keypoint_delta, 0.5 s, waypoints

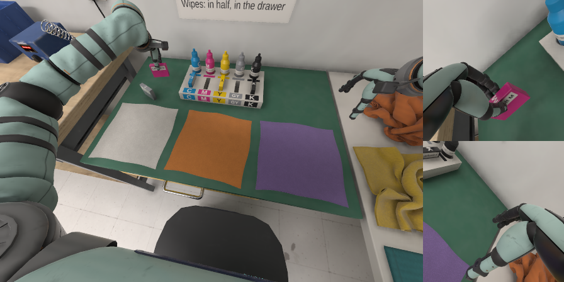R 354 300 267, 0 100 0, 17 0 99, 81, tips 13 -8 104, 18 86 105, 3 86 106. L -227 349 528, -8 100 0, 9 0 -100, 10, tips 13 -27 104, 19 -49 106, 3 -51 105. Base. Head 10 48. Camera 1242, -4 89 46, 100 4 0

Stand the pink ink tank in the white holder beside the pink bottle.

R500500500501500505499500496t500500500i500500500m500500500 L530476480494500519509500497t501487496i499509497m500504499
